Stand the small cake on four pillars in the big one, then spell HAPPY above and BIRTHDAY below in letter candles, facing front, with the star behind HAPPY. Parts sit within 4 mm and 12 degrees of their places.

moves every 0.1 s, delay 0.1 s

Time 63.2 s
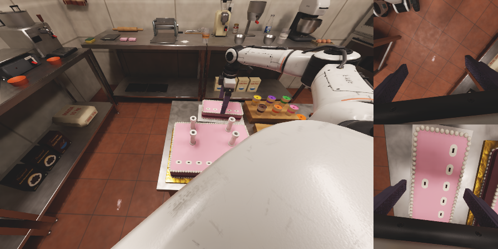C548 R548616390500600500488500401128e588536328 L383559227500600500423500436128e384520157 E461548

hold
R502509500
R504518500
R503525500
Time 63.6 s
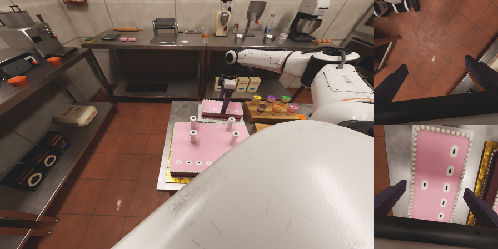C548 R549620390500600500489500401128e588537328 L383559227500600500423500436128e384520157 E461548

R501526500
R500525499
R500521500
R500512500
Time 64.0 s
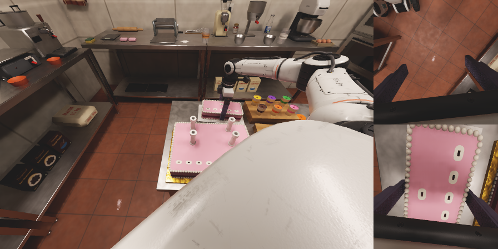C548 R549631390500600500489500401128e586540329 L383559227500600500423500436128e384520157 E461548

hold
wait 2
R500500500500500500495
hold
hold
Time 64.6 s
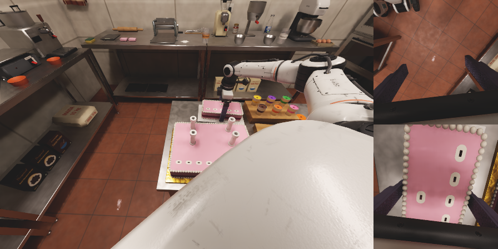C548 R549631390500600500489500401128e586540329 L383559227500600500423500436128e384520157 E461548

hold
R500500500500500500495
hold
R500500500500500500495
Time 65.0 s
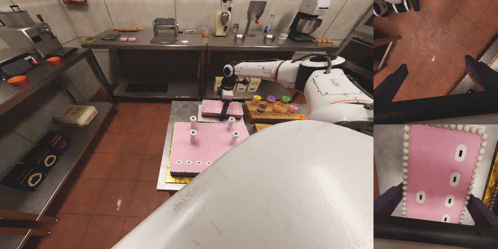C548 R549631390500600500489500401118e586540329 L383559227500600500423500436128e384520157 E461548

hold
R500500500500500500495
hold
R500500500500500500495
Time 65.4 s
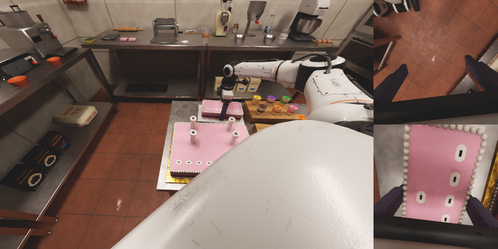C548 R549632390500600500489500401110e586540329 L383559227500600500423500436128e384520157 E461548

hold
hold
R500500500500500500495
hold
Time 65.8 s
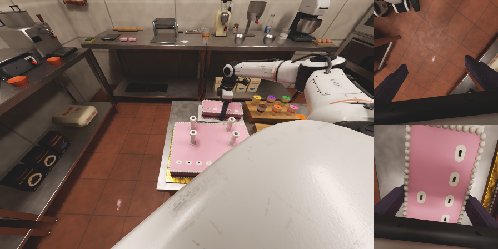C548 R549631390500600500489500401106e586540329 L383559227500600500423500436128e384520157 E461548

hold
R500500500500500500495
hold
hold
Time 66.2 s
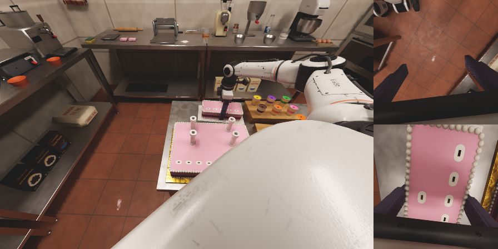C548 R549631390500600500489500401102e586540329 L383559227500600500423500436128e384520157 E461548

R500500500500500500495
hold
hold
R500500500500500500495
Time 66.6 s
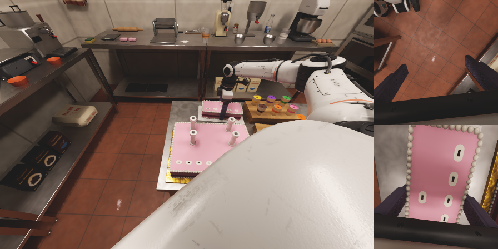C548 R549631390500600500489500401099e586540329 L383559227500600500423500436128e384520157 E461548

hold
hold
R500500500500500500495
hold
hold
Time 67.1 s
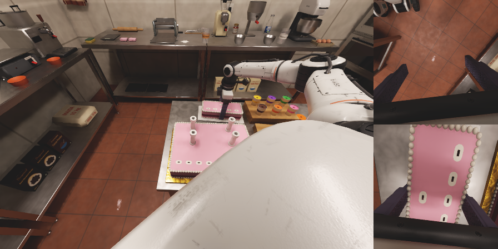C548 R549631390500600500489500401095e586540329 L383559227500600500423500436128e384520157 E461548

R500500500500500500495
hold
R500500500500500500505
hold
R500500500500500500505
hold
R500500500500500500505
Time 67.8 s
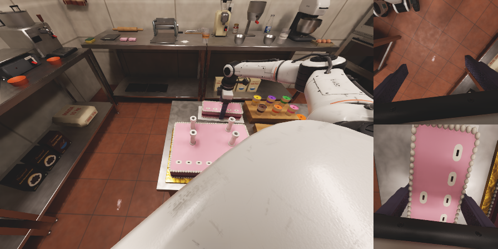C548 R549631390500600500489500401091e586540329 L383559227500600500423500436128e384520157 E461548

hold
R500500500500500500505
hold
R500496500500500500505
R500489500
R499477500e503490500
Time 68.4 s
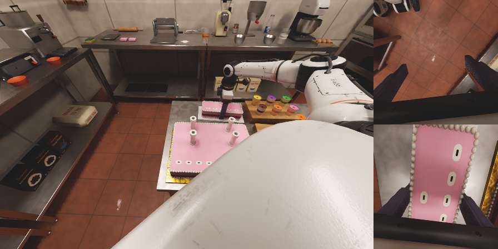C548 R549631390500600500489500401088e586540329 L383559227500600500423500436128e384520157 E461548

R497466498500500500505
R497459496
R496460494
R495462491
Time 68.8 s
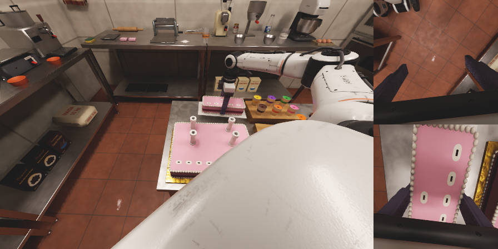C548 R549619389500600500489500401087e589536328 L383559227500600500423500436128e384520157 E461548

R493463488500499500500
R491463486
R491465484500499500505
R490467482
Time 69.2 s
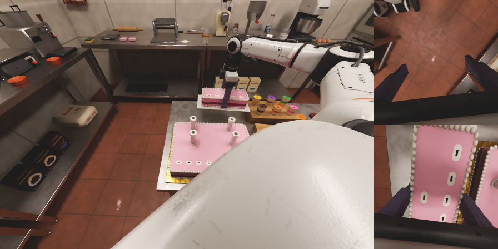C548 R545602383501600500490500401087e593532325 L383559227500600500423500436128e384520157 E461548

R490469480500499501500
R488472477
R487474474499499500500
R487478471499498500500
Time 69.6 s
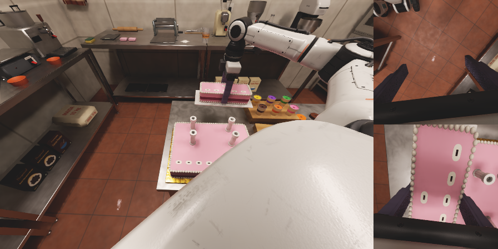C548 R541589374500600500491500400086e596531323 L383559227500600500423500436128e384520157 E461548

R486483469500498500500
R486489467500498500500
R486493466499498500500
R486496465499498501500
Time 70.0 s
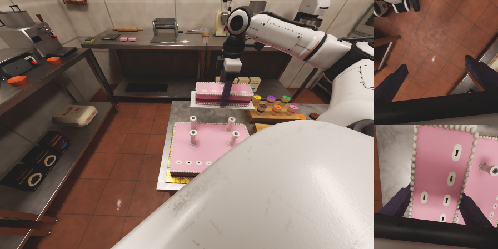C548 R535584360501600501494501400086e598531321 L383559227500600500423500436128e384520157 E461548

R487499465
R487501465499499500500
R488503465499499500500
R489504469
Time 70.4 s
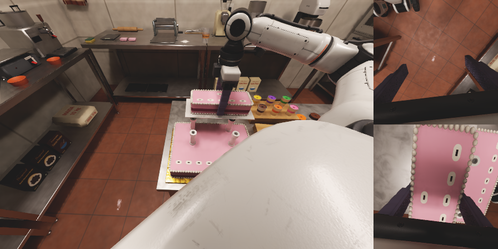C548 R530584347500600500496500400086e599531321 L383559227500600500423500436128e384520157 E461548

R492504475499499500500
R495502483
R498500493
hold
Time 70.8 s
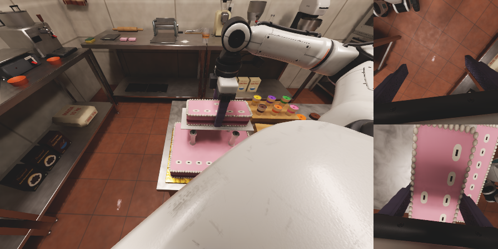C548 R526587335500600500497500400086e599532321 L383559227500600500423500436128e384520157 E461548

R500498500
hold
R500501500
R500507500
